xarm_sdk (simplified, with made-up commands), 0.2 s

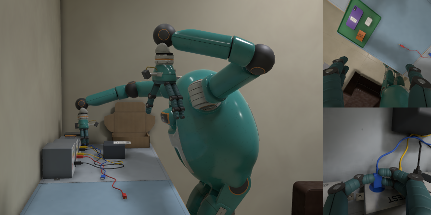R 542 -436 797, -8 25 -97, -5 97 25, 8, tips 0 -13 129, 12 10 130, -12 14 133. L 263 472 1092, 1 0 -100, 50 -87 1, 126, tips 0 75 145, 12 -74 147, -12 -74 147. Base. Camera 453 1600 1224, -16 -98 -10, -99 16 1
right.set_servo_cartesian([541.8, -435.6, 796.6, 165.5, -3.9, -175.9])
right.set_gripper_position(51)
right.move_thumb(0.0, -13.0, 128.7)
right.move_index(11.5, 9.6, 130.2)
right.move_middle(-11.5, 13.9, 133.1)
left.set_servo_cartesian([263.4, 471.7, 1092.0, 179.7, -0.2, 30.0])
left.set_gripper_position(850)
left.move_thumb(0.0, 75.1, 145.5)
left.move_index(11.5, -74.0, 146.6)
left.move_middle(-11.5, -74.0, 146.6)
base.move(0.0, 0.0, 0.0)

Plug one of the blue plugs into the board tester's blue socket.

right.set_servo_cartesian([557.5, -436.0, 798.5, 165.6, -3.0, -176.2])
right.set_gripper_position(0)
right.move_thumb(0.0, 9.7, 111.4)
right.move_index(11.5, -10.1, 117.3)
right.move_middle(-11.5, -9.7, 116.9)
left.set_servo_cartesian([265.6, 471.6, 1091.6, 179.7, -0.1, 30.0])
base.move(-0.1, 0.0, 0.0)
